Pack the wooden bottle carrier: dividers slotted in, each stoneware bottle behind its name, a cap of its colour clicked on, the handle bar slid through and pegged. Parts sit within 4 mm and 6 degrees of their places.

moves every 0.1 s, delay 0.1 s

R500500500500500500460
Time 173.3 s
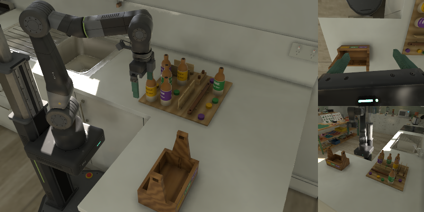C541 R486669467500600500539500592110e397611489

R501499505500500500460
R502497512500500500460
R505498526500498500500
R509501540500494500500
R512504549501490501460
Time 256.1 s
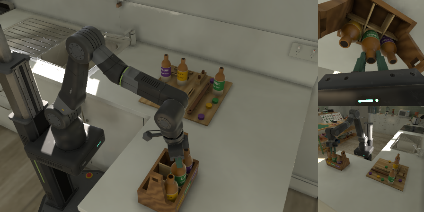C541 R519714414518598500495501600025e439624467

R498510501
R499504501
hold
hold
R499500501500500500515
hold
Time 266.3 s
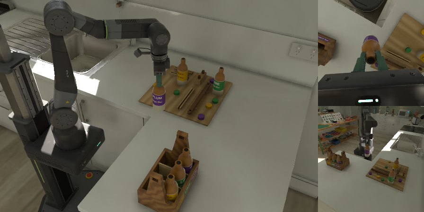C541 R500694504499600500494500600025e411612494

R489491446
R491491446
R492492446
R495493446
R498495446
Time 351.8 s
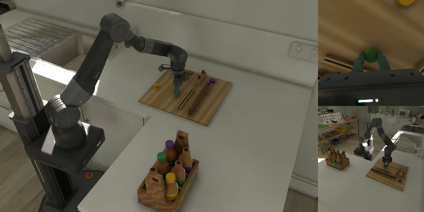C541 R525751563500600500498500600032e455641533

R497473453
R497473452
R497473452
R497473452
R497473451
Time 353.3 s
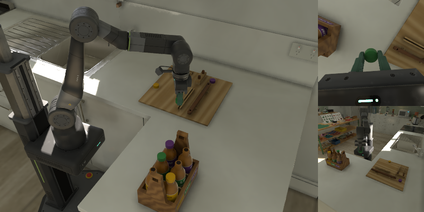C541 R523703487501600501496499600032e434619494

R498482448
R497488447
R496491446
R496495446
R496497446500499500500
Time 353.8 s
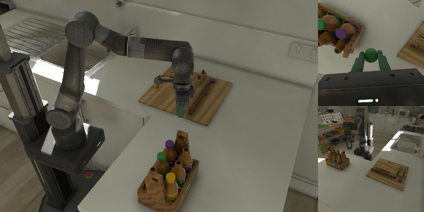C541 R522696460500600500495500600032e434619485

R495499446
R495501445
R495502446
R495504449
R496505457
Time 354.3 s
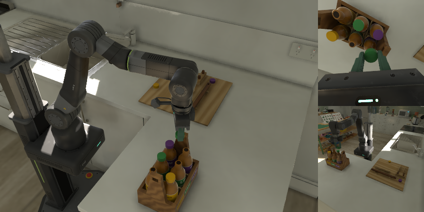C541 R519696427500600501495499600032e439622474

R496506466
R497505478
R498505488
R499502496
hold
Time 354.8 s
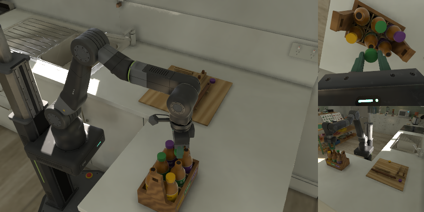C541 R518699413500600500495500600032e443625466

hold
hold
hold
R499500502
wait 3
R500504501
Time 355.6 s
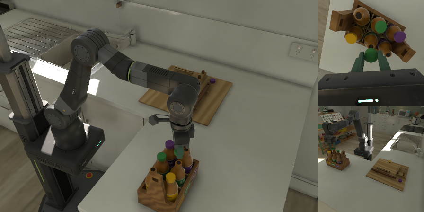C541 R518700414500600500495500600032e443625466

R499510501
R499515500
R499517500
R499518501
R499518501
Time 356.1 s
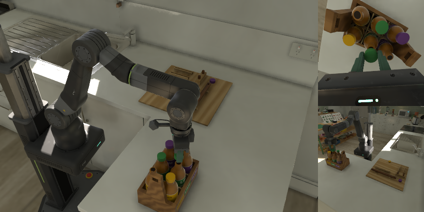C541 R518705414500600500495500600032e444626466

R499515501
R499513501
R499510500
R499508500
R499508500
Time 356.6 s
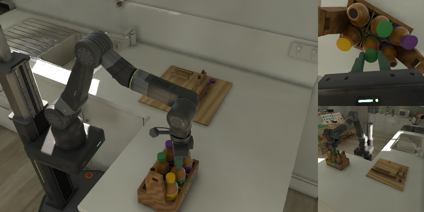C541 R518714414500600500495500600032e446627465

R499509501
R499511501
R499513501
R499513500
hold
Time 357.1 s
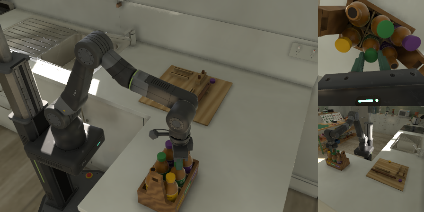C541 R518716414501600500494500600032e447628465

hold
R499506501
R499499501
R499493501
R498488501500500500500
R498489501
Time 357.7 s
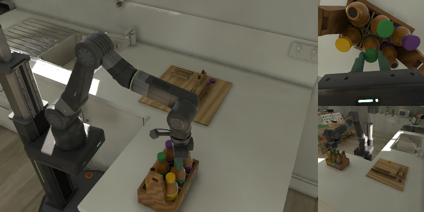C541 R519715414500600500495500600032e447628465

hold
hold
hold
R500501500
R500505499
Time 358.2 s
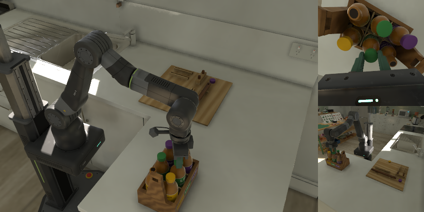C541 R518713414501600500495500600032e446627465

R500506500
R499503500
R499498501
hold
hold
hold
